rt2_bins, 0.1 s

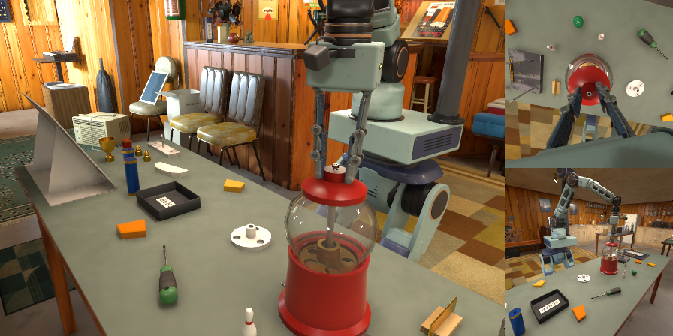R 459 279 280, 1 0 -100, 54 -84 1, 33. Base. Camera 864 665 486, -51 -78 -36, -84 55 0

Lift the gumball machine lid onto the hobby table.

0 128 128 130 128 128 128 255 128 128 128
